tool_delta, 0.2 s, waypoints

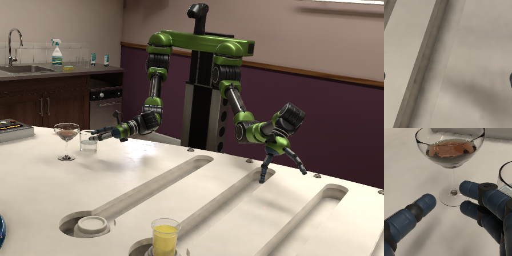R -356 511 1619, -95 32 4, 4 0 100, 24, tips 0 -21 146, 12 20 147, -12 20 147. L 360 494 1326, 9 67 -74, -83 46 31, 126, tips 0 75 145, 12 -74 147, -12 -74 147. Camera 621, 2 26 97, 100 -9 0

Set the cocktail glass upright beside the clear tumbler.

R520499483503495499501t500500500i500501500m500500500 L500500500
